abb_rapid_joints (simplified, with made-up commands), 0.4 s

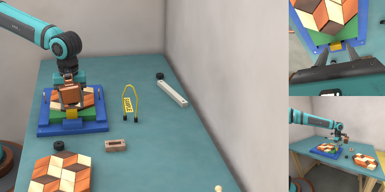R joints 55 -1 103 0 77 50, 395 -482 96, 1 0 -100, 97 -26 1, 57. Base. Camera 111 -1746 757, 37 82 -44, 91 -41 0
MoveAbsJ [55.4,-0.8,103.2,0.4,77.1,49.6], v10, fine, tool0;
g_MoveTo 56.8;
Set_base [0.0,0.0,0.0];

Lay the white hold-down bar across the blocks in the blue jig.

MoveAbsJ [45.6,4.0,93.0,0.2,82.6,56.1], v300, fine, tool0;
g_MoveTo 43.8;
Set_base [0.1,-0.3,0.0];
